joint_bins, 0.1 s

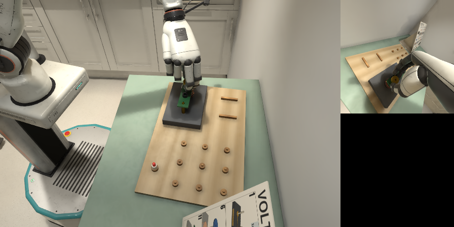R joints -26 23 93 -64 78 80, 654 142 114, 0 -1 -100, 53 -85 1, 30, tips 22 41 176, 34 92 178, 9 92 178, -14 57 91, -31 56 82. Torso joints 501. Camera 829 -446 670, -25 59 -77, 94 33 -5

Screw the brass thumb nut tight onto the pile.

133 118 141 136 98 110 50 128 128 128 128 128 128 128 128 128 128 128 128 128 128 128 128
